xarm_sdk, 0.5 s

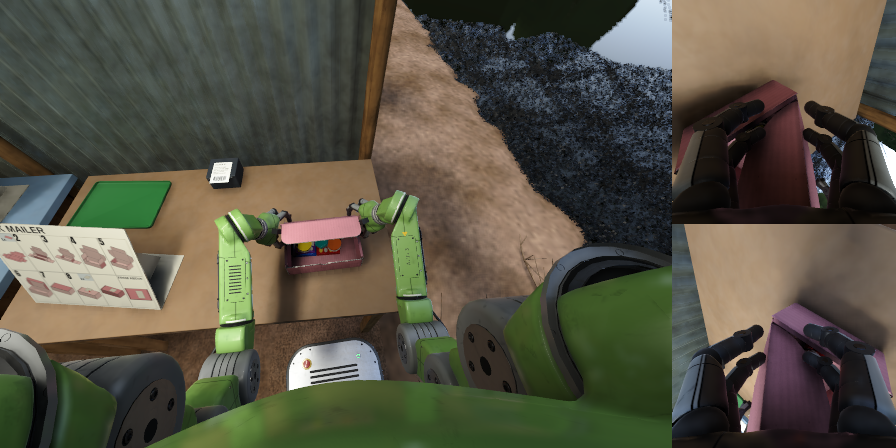R 526 -144 117, 46 28 -84, -79 -30 -53, 44, tips 18 -30 147, 18 30 147, -18 30 147, -18 -30 147. L 527 114 116, 46 -28 -84, 79 -29 53, 44, tips 18 30 147, 18 -30 147, -18 -30 147, -18 31 146. Base. Camera 100 -10 809, 52 -7 -85, -14 -99 0
right.set_servo_cartesian([525.7, -144.0, 117.4, -147.9, 5.1, -66.4])
right.set_gripper_position(296)
right.move_thumb(18.5, -30.1, 146.6)
right.move_index(18.4, 29.8, 146.7)
right.move_middle(-18.4, 30.2, 146.7)
right.move_ring(-18.4, -30.4, 146.8)
left.set_servo_cartesian([527.1, 114.2, 116.0, 147.7, 5.0, 66.5])
left.set_gripper_position(296)
left.move_thumb(18.4, 30.0, 146.7)
left.move_index(18.4, -29.9, 146.7)
left.move_middle(-18.4, -30.0, 146.6)
left.move_ring(-18.4, 31.1, 146.4)
base.move(0.0, 0.0, 0.0)

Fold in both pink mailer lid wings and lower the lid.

right.set_servo_cartesian([524.7, -143.7, 115.7, -148.0, 5.1, -66.4])
right.move_thumb(18.5, -30.1, 146.5)
right.move_index(18.4, 29.6, 146.7)
right.move_middle(-18.4, 29.8, 146.5)
right.move_ring(-18.4, -26.4, 145.8)
left.set_servo_cartesian([520.4, 115.1, 129.1, 151.9, 6.8, 66.4])
left.move_thumb(18.4, 30.1, 146.7)
left.move_index(18.4, -30.2, 146.8)
left.move_middle(-18.4, -29.2, 146.6)
left.move_ring(-18.4, 25.1, 146.4)
base.move(0.1, 0.2, 0.0)
